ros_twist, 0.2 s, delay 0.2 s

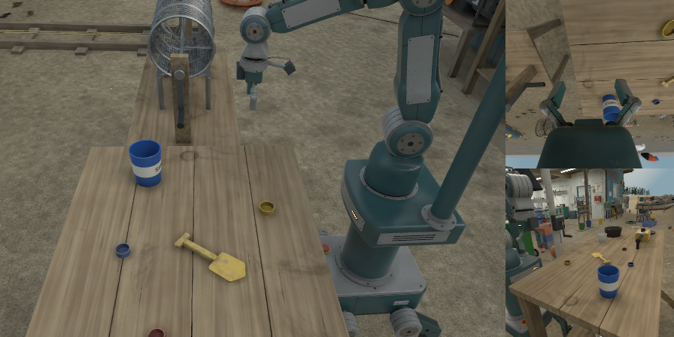R 428 -82 188, 0 0 -100, 0 100 0, 70. Base. Camera 554 856 729, -12 -77 -63, -99 10 6

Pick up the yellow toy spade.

twist: {linear: {x: 0.063, y: 0.136, z: -0.024}, angular: {x: 0.26, y: 0.20, z: -0.32}}
gripper: {position: 0.064}
cmd_vel: {linear: {x: 0.000, y: -0.002}, angular: {z: 0.00}}
